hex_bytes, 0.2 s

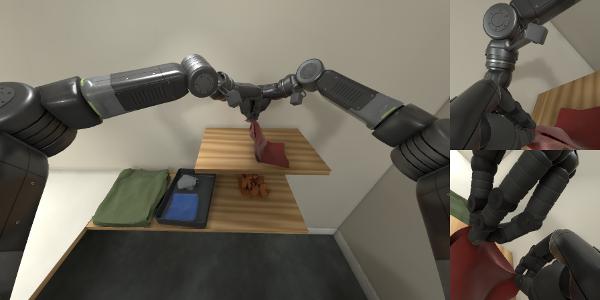R 103 223 553, -23 91 35, -90 -34 29, 0, tips 17 45 123, 21 58 126, 4 53 125, -13 49 121, -28 51 109. L 92 194 455, 30 90 32, -80 42 -42, 0, tips 13 -40 124, 20 -50 126, 4 -50 125, -12 -47 122, -27 -49 110. Base. Head 0 35. Camera 707, 0 58 81, 100 0 0

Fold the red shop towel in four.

87185A8B28488177E5FFF8008008008008008008008008008008008008008008007CB8D485E800800800FFF800800800800800800800800800800800800800800800800800800800800
